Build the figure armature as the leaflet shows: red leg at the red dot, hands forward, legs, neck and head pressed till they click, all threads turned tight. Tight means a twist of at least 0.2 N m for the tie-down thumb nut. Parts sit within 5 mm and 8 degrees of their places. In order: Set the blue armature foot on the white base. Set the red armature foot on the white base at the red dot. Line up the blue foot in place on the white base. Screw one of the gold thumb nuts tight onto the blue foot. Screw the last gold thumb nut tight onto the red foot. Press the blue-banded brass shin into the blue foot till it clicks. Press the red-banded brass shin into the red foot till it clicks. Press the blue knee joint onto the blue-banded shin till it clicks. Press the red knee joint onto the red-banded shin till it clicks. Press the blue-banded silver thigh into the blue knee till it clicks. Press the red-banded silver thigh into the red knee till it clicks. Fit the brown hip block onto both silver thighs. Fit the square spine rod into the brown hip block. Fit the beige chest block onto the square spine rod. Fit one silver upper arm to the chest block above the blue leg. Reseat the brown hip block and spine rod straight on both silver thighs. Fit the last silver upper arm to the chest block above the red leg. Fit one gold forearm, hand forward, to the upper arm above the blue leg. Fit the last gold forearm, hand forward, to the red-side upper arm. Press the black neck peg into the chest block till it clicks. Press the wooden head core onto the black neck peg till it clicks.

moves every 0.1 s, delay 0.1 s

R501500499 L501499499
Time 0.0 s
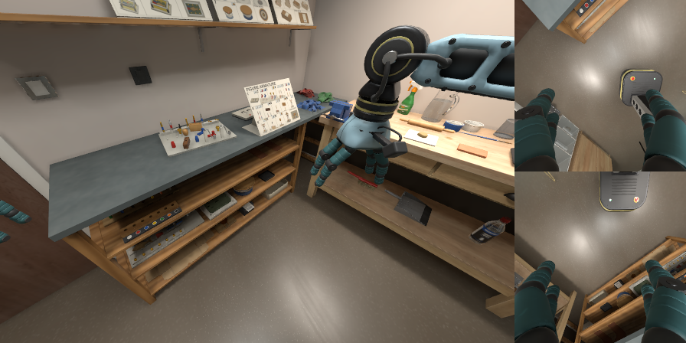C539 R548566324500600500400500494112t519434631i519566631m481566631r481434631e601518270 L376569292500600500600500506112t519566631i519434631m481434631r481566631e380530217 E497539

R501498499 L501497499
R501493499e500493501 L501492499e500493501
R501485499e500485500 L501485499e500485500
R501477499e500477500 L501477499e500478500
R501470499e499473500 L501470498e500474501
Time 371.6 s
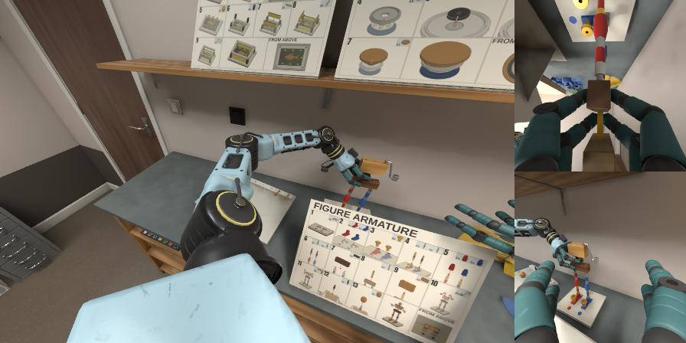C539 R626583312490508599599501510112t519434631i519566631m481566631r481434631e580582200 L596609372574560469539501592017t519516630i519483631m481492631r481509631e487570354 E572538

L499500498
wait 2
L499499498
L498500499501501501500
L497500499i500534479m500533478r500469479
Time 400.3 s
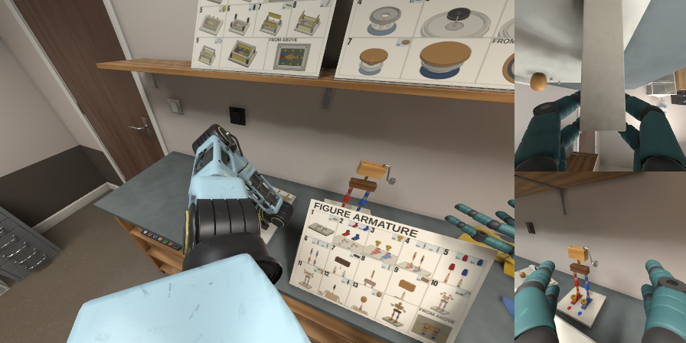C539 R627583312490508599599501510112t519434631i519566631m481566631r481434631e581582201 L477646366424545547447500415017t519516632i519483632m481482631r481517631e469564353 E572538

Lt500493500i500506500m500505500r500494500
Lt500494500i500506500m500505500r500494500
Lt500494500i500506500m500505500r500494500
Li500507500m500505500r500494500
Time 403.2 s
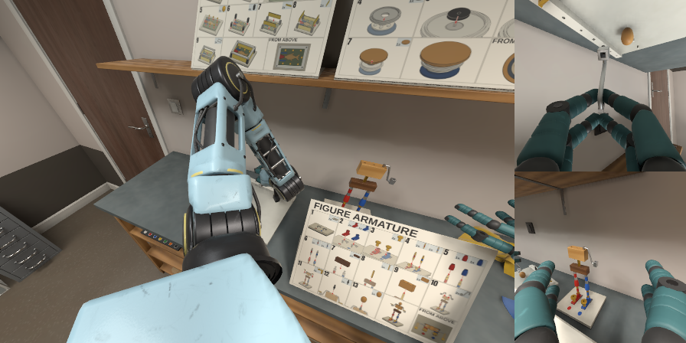C539 R627583312490508599599501510112t519434631i519566631m481566631r481434631e580582201 L506612389473541587405500470000t519505631i519494631m481493630r481504630e479526345 E572538

L556472519501538500500t500496498i500507497m500504498r500495498e492479484
L556472516501538500500t500497499i500505498m500503499r500497499e483486487
L557473511500539500500t500498498m500502498r500497498e475493490
L557473507500540499500i500505497m500503498r500497498e473498493
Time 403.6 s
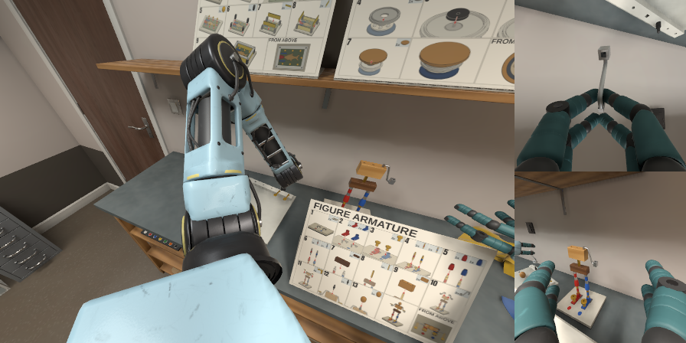C538 R626584312490508599599501510112t519434631i519566631m481566631r481434631e580582201 L526603397512540591401500513000t519505631i519493632m481492631r481505631e478518339 E572538

L557475502500541499500i500505497e475500494
L555476498500541500500
L552478493499541501500
L549478489498541502500i500504498m500503499
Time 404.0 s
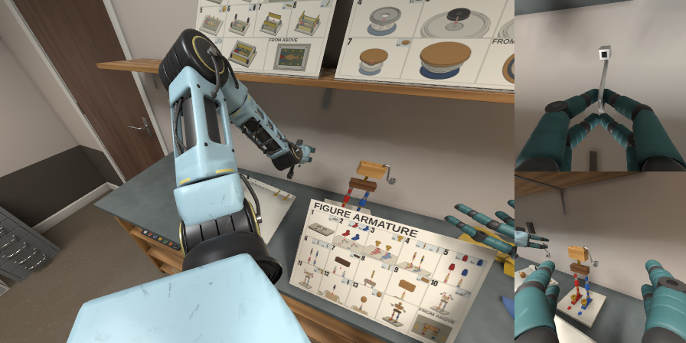C538 R627583312490508599599501510112t519434631i519566631m481566631r481434631e581582201 L547595398551541576417500556000t519506630i519493631m481492630r481505630e470517337 E572538

L545480486498540502500t500498499
L540481483498540503500
L536483481499540503500
L533484479499540504500
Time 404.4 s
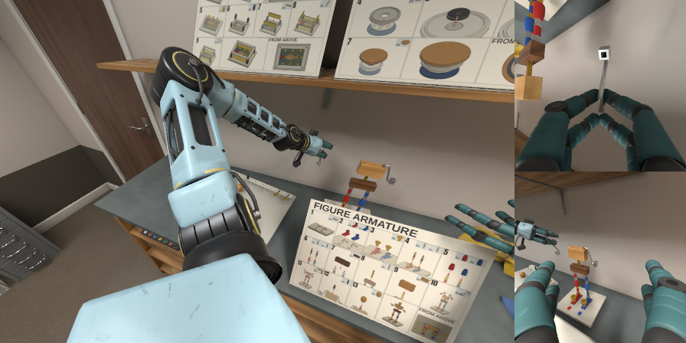C538 R627583312490508599599501510112t519434631i519566631m481566631r481434631e580582201 L563588393578544544452500587000t519506630i519493631m481492630r481505630e462523339 E572538

L529485477499540504500
L527486476499541505500
L524486475500541505500
L522487474501539505500
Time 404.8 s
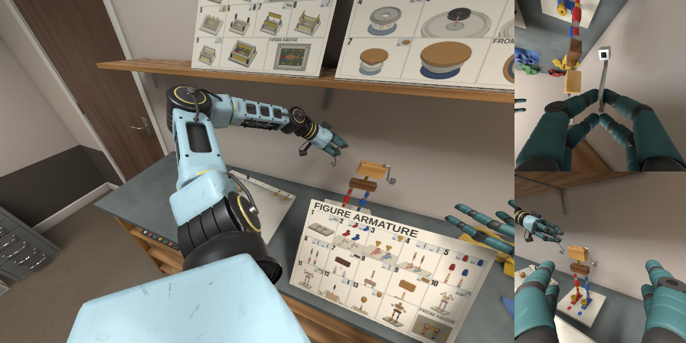C539 R627583312490508599599501510112t519434631i519566631m481566631r481434631e581582200 L574584384587550503497499600000t519506630i519493631m481492630r481505630e459538345 E572538

L524492476501532504500
L525499480500522503500e544582515
L523504487e540570507
L521504489e532543502
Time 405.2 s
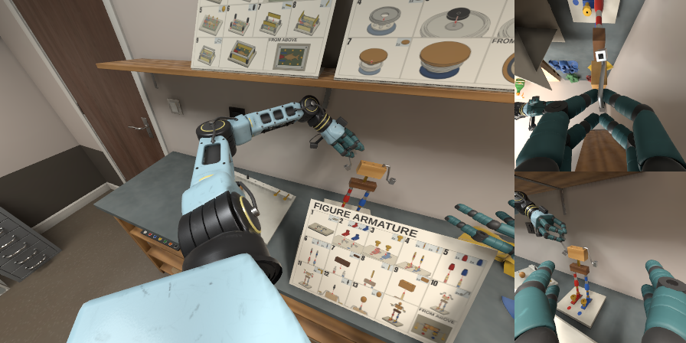C539 R627583312490508599599501510112t519434631i519566631m481566631r481434631e580582200 L582582377580554473532499595000t519506630i519493631m481492630r481505630e470560353 E572538

L514501491
hold
Lt499495498i500508496m500508497r500492497
Lt499496499i500506498m500506498r500495498
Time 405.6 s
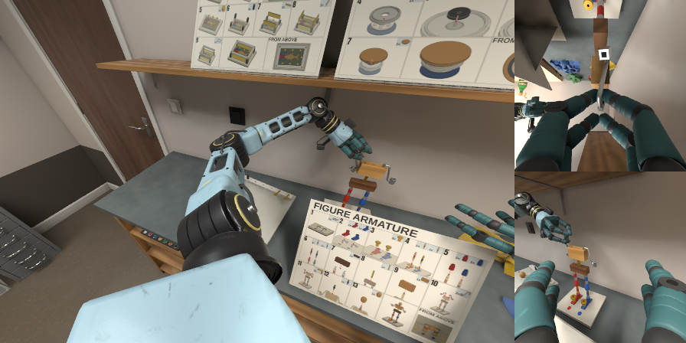C539 R626583312490508599599501510112t519434631i519566631m481566631r481434631e580582200 L587582374579554472534499594000t519506630i519493631m481492630r481505630e478570353 E572538

L499500499
Lt500497499i500504499r500495498
hold
L497499498500500499500i500503499m500506498r500494498
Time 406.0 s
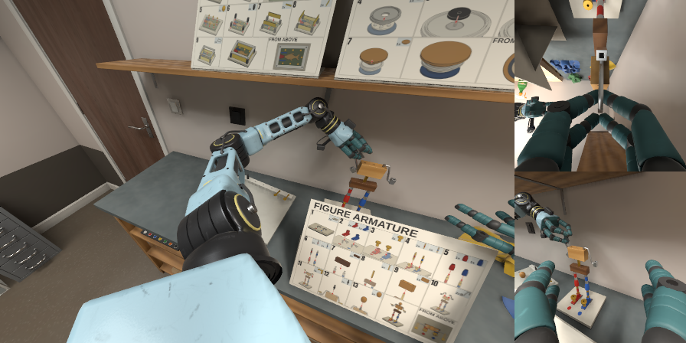C539 R626583312490508599599501510112t519434631i519566631m481566631r481434631e580582200 L588583375579554472534499594000t518503630i519497629m481492630r481505630e478570353 E572538

L495499499499501497500i500504498r500494497
L494500500498501495500t500497499m500507497r500493497
L494500500497500493500i500505498
L495501500496500490500r500493497
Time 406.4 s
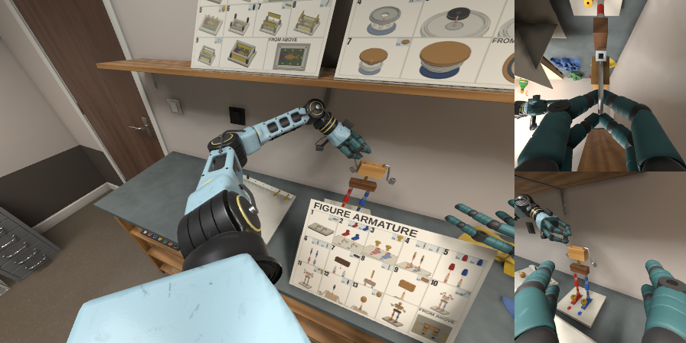C539 R626583312490508599599501510112t519434631i519566631m481566631r481434631e580582200 L587582375581550471534499594000t518503630i519497629m481493631r481505631e477570353 E572538

L496501499496500488500i500504499m500506498r500494498
L497502498495501487500
L498502498495501486500
L499502498495501486500r500494497
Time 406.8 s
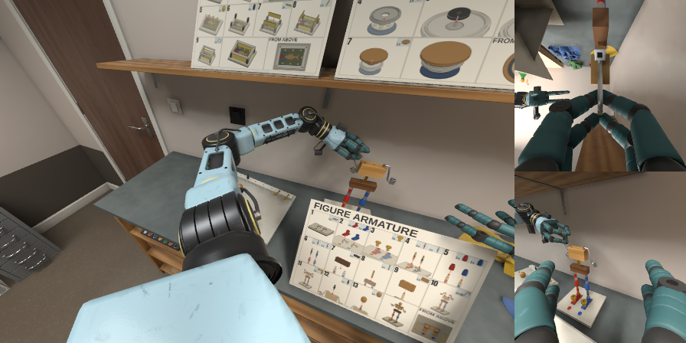C539 R627583312490508599599501510112t519434631i519566631m481566631r481434631e580582200 L586583375587537468535500594000t518502629i519498630m481493631r481505631e473568353 E572538

L500502498495500487500t500498500i500504498
L501502497495500489500
L502501496496500491500
L502500496497500493500
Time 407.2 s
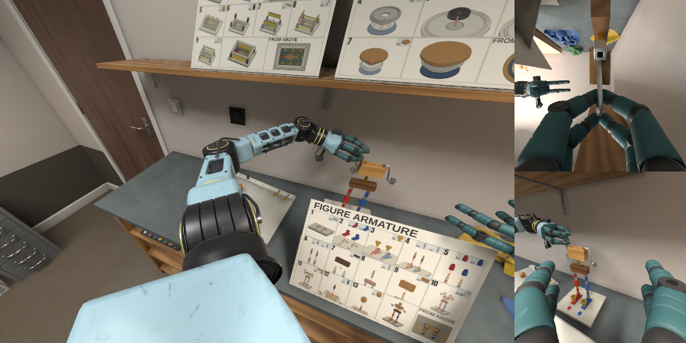C539 R627583312490508599599501510112t519434631i519566631m481566631r481434631e580582200 L587584375591522466535500594000t518504631i519496631m481493631r481505631e472574352 E572538

L501500497t500496498i500506497
hold
hold
Lt500495497i500509496m500508496r500492496
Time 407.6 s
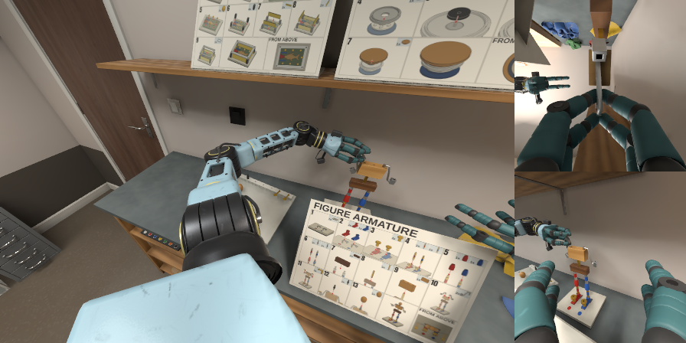C539 R627583312490508599599501510112t519434631i519566631m481566631r481434631e580582200 L588584375592517465535500594000t518504631i519495631m481493631r481505631e473578351 E572538

Lt500493497i500511495m500510496r500491496
Lt500492496i500512494m500511495r500489495
Lt500491496i500514493m500512494r500488494
Lt500490495i500515492m500513493r500486493
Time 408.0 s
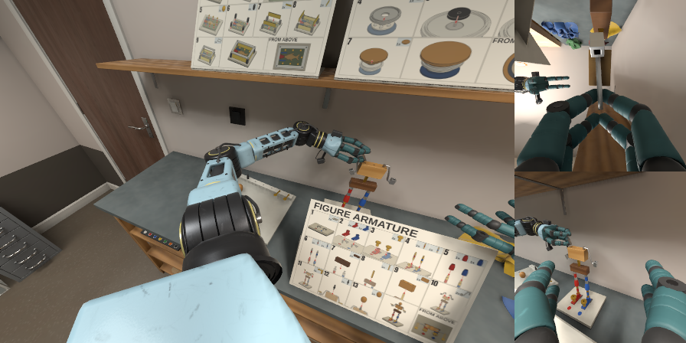C539 R627583312490508599599501510112t519434631i519566631m481566631r481434631e580582200 L588584375592517465535500594000t518503630i519496630m481493631r481505631e473578351 E572538

L498498497
hold
Lm500514494
L498499497
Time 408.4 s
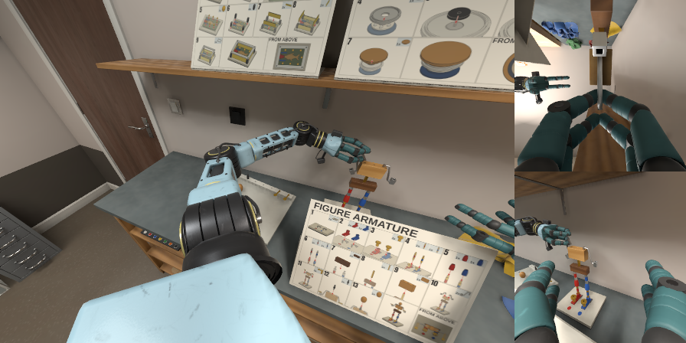C539 R627583312490508599599501510112t519434631i519566631m481566631r481434631e580582200 L588584374592517465535500594000t518502630i519497630m481493630r481504631e473578351 E572538

hold
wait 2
L498500498
hold
L499501498
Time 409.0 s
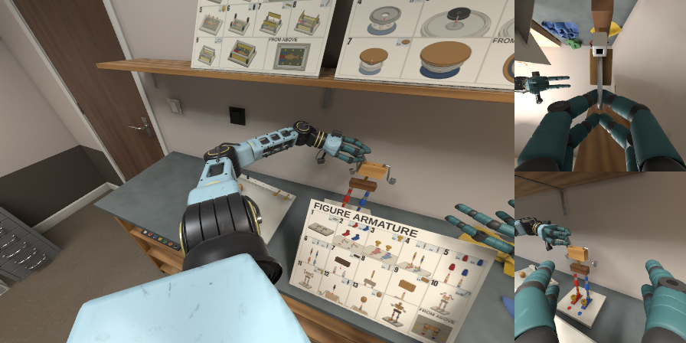C539 R627583312490508599599501510112t519434631i519566631m481566631r481434631e580582200 L588584374592517465535500594000t518502630i519497630m481493631r481505631e472578351 E572538

L499502498
L499502498
hold
L499500498
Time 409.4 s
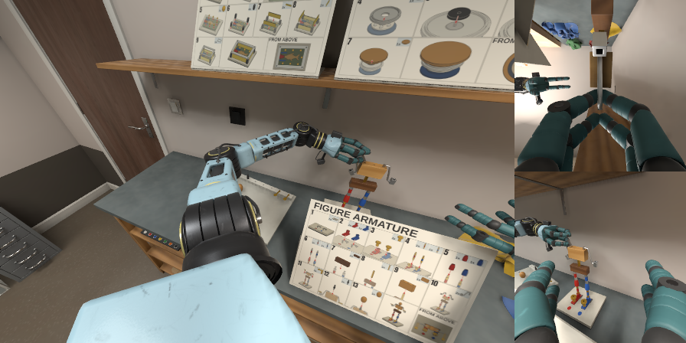C539 R627583312490508599599501510112t519434631i519566631m481566631r481434631e580582200 L588585374592517465535500594000t518502630i519497630m481493631r481505631e473579351 E572538

hold
hold
hold
L499499499
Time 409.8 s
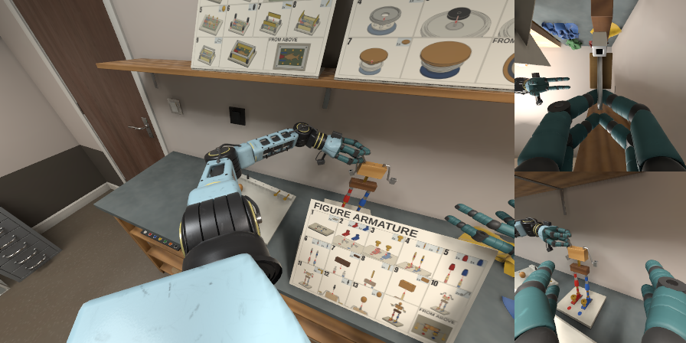C539 R627583312490508599599501510112t519434631i519566631m481566631r481434631e580582200 L588585374592517465535500594000t518502630i519497630m481493631r481505631e473579351 E572538

hold
L499500499
hold
hold
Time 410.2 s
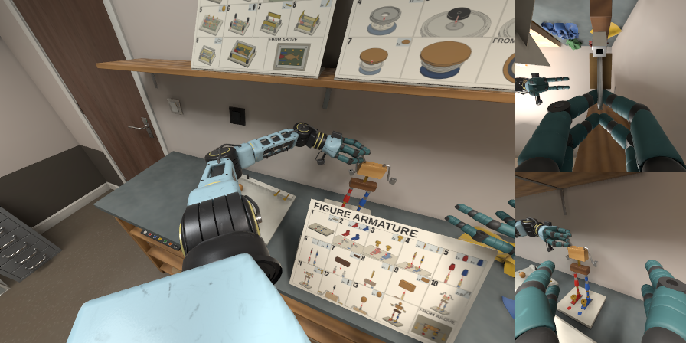C539 R627583312490508599599501510112t519434631i519566631m481566631r481434631e580582200 L588585375592517465535500594000t518502630i519497630m481493631r481505631e473579351 E572538

hold
Lt500504500i500494502m500499500r500499500
L499499498t500503499m500501500r500501500
Lt501503499m500501500r500499500
Lt501504499i500494502r500499499
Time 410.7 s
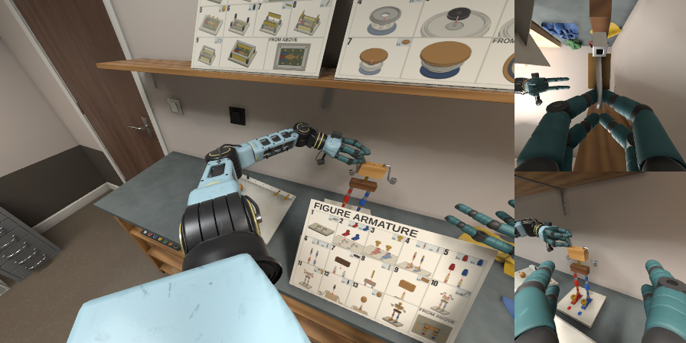C539 R627583312490508599599501510112t519434631i519566631m481566631r481434631e580582200 L588585375592517465535500594000t518505630i519494631m481492631r481506631e473579351 E572538

Lt501506501i500495502m500501499
Lt500509503
Li500498501
Lt499503503i500500501
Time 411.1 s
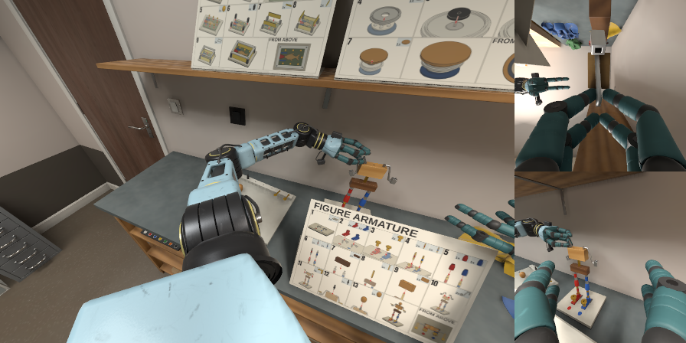C539 R627583312490508599599501510112t519434631i519566631m481566631r481434631e581582200 L588585375592517465535500594006t519512631i519490633m481492631r481506631e473579351 E572538

Lt498498501i500502500
Lt498496501i500503500
Lt499494499i500505499
Li500505499
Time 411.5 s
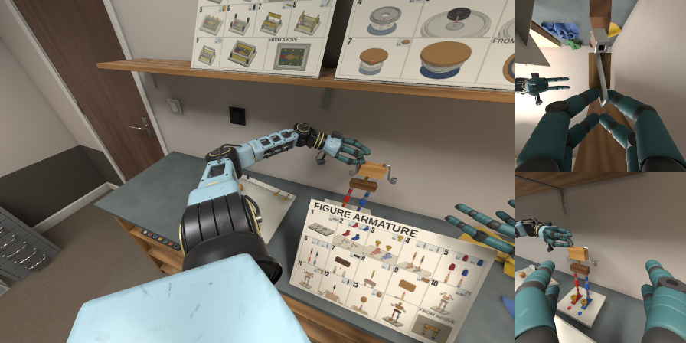C539 R627583312490508599599501510112t519434631i519566631m481566631r481434631e581582200 L588585375592517465535500594004t517511633i519491633m481492631r481506631e473579351 E572538

Lt501498499i500503499
Lt501500499i500500499
Lt502501499i500497500
Lt501501499
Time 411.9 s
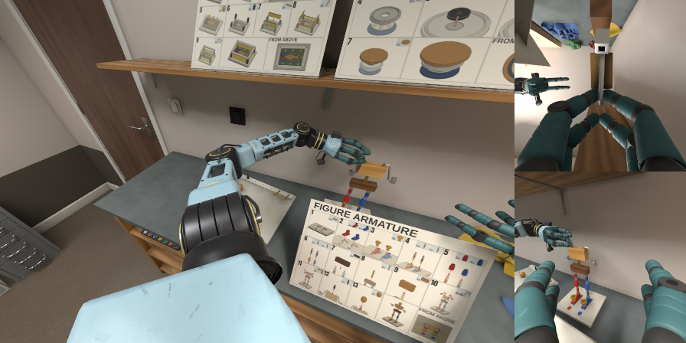C539 R627583312490508599599501510112t519434631i519566631m481566631r481434631e580582200 L588585375592517465535500594000t518509631i519494632m481492631r481506631e473579351 E572538

Li500497500
Li500497500
hold
Lt500500501i500498501
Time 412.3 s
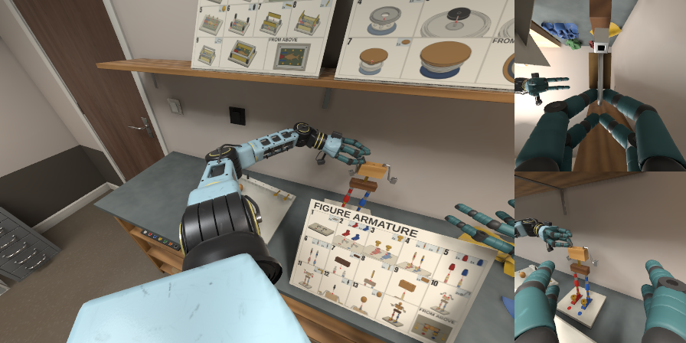C539 R627583312490508599599501510112t519434631i519566631m481566631r481434631e580582200 L588585375592517465535500594002t519509631i519491632m481492631r481506631e473579351 E572538

Lt499500501i500500501
Lm500501500r500499500
Lt500500499i500500499m500499500r500501500
Lt501503499i500498499m500497500r500503500
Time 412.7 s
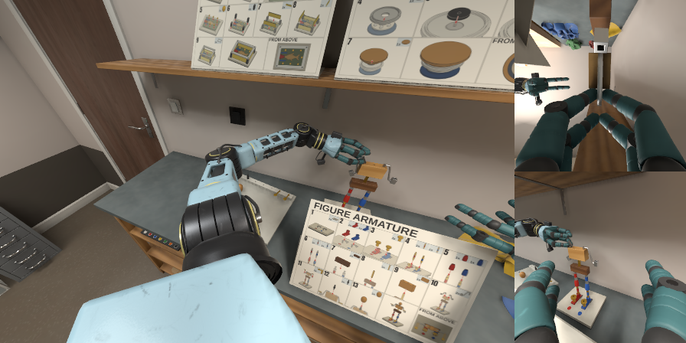C539 R627583312490508599599501510112t519434631i519566631m481566631r481434631e581582200 L588585375592517465535500594003t518509632i519490633m481492631r481506631e473579351 E572538

Lt501505499i500495499m500495500r500505500
Lt500504500i500495500
Li500495500
hold
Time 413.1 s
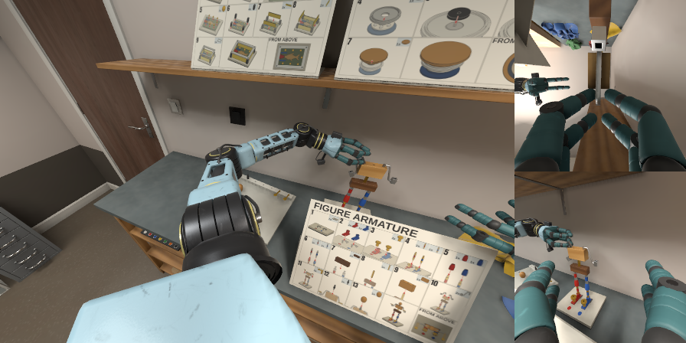C539 R627583312490508599599501510112t519434631i519566631m481566631r481434631e580582200 L588585375592517465535500594010t519513630i519487632m481488631r481510631e473579351 E572538

Li500497500m500499500
hold
hold
L498498498
L498497498i500501500
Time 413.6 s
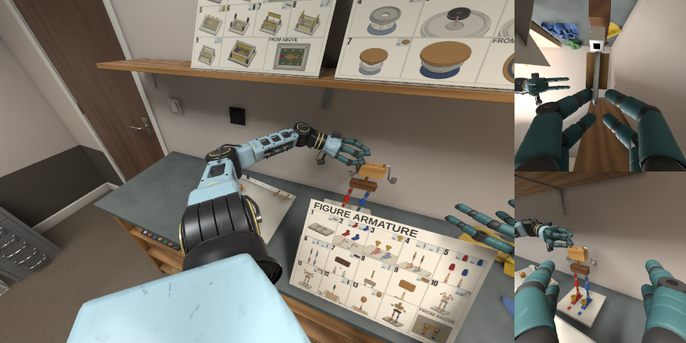C539 R627583312490508599599501510112t519434631i519566631m481566631r481434631e580582200 L588585375592517465535500594013t519513631i519484632m481486631r481511631e473579351 E572538

L499496498
L499495498i500500501m500499500r500503500
L499494498t500501500i500501500
L498494498r500503500
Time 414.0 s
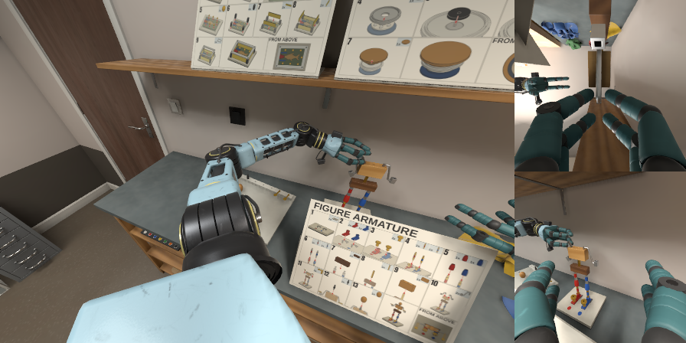C539 R627583312490508599599501510112t519434631i519566631m481566631r481434631e580582200 L588585375592517465535500594013t519513631i519484632m481486631r481511631e473579351 E572538

Li500501499
L498497497
hold
hold
